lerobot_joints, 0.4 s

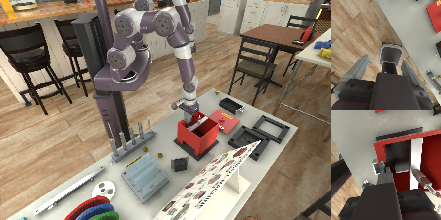R joints 14 23 51 90 0 16 -61, 385 -270 132, 0 0 -100, 73 -68 0, 3. L joints -7 20 14 119 0 26 7, 385 151 259, 0 0 -100, 0 -100 0, 94. Torso joints 772. Base. Camera 338 -954 772, -8 76 -64, 100 8 -2
{"right_j1.pos": 14.0, "right_j2.pos": 23.1, "right_j3.pos": 50.8, "right_j4.pos": 89.8, "right_j5.pos": 0.2, "right_j6.pos": 16.0, "right_j7.pos": -61.0, "right_grip.pos": 4, "left_j1.pos": -6.7, "left_j2.pos": 20.4, "left_j3.pos": 14.2, "left_j4.pos": 118.9, "left_j5.pos": -0.1, "left_j6.pos": 26.4, "left_j7.pos": 6.7, "left_grip.pos": 100, "t1.pos": 771.6, "forward.pos": 0.0, "left.pos": 0.0, "turn_left.pos": 0.0}

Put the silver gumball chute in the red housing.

{"right_j1.pos": 14.0, "right_j2.pos": 30.6, "right_j3.pos": 52.6, "right_j4.pos": 85.0, "right_j5.pos": 0.4, "right_j6.pos": 11.6, "right_j7.pos": -61.3, "right_grip.pos": 0, "left_j1.pos": -6.7, "left_j2.pos": 20.4, "left_j3.pos": 14.2, "left_j4.pos": 119.0, "left_j5.pos": -0.1, "left_j6.pos": 26.4, "left_j7.pos": 6.7, "left_grip.pos": 100, "t1.pos": 771.7, "forward.pos": 0.0, "left.pos": 0.0, "turn_left.pos": 0.0}
